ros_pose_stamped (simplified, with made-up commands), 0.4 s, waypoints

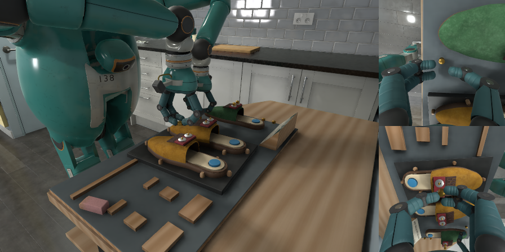R 438 -51 935, 1 2 -100, -100 -4 -1, 4, tips 0 -13 130, 12 11 131, -12 6 130. L 304 242 841, -1 0 -100, 100 5 -1, 21, tips 0 20 130, 12 -18 130, -12 -18 131. Base. Camera 778 -489 1192, -53 73 -43, 81 58 0
right_pose: {position: {x: 0.4382, y: -0.0515, z: 0.9353}, orientation: {x: -0.721, y: 0.693, z: 0.003, w: 0.008}}
right_gripper: {position: 0.0039}
right_thumb: {thumb_x: 0.0000, thumb_y: -0.0127, thumb_z: 0.1300}
right_index: {index_x: 0.0115, index_y: 0.0110, index_z: 0.1314}
right_middle: {middle_x: -0.0115, middle_y: 0.0056, middle_z: 0.1297}
left_pose: {position: {x: 0.3042, y: 0.2418, z: 0.8412}, orientation: {x: -0.691, y: -0.723, z: 0.003, w: 0.001}}
left_gripper: {position: 0.0212}
left_thumb: {thumb_x: 0.0000, thumb_y: 0.0200, thumb_z: 0.1297}
left_index: {index_x: 0.0115, index_y: -0.0181, index_z: 0.1302}
left_middle: {middle_x: -0.0115, middle_y: -0.0184, middle_z: 0.1307}
base: {forward: 0.0000, left: 0.0000, turn_left: 0.000}

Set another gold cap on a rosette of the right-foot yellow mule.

right_pose: {position: {x: 0.4441, y: -0.0521, z: 0.9068}, orientation: {x: -0.721, y: 0.693, z: 0.003, w: 0.008}}
right_gripper: {position: 0.0000}
right_thumb: {thumb_x: 0.0000, thumb_y: -0.0111, thumb_z: 0.1293}
right_index: {index_x: 0.0115, index_y: 0.0073, index_z: 0.1294}
right_middle: {middle_x: -0.0115, middle_y: 0.0060, middle_z: 0.1297}
left_pose: {position: {x: 0.3025, y: 0.2403, z: 0.8189}, orientation: {x: -0.691, y: -0.723, z: 0.003, w: 0.001}}
left_gripper: {position: 0.0165}
left_thumb: {thumb_x: 0.0000, thumb_y: 0.0171, thumb_z: 0.1285}
left_index: {index_x: 0.0115, index_y: -0.0171, index_z: 0.1302}
left_middle: {middle_x: -0.0115, middle_y: -0.0163, middle_z: 0.1296}
base: {forward: -0.0001, left: 0.0000, turn_left: 0.000}
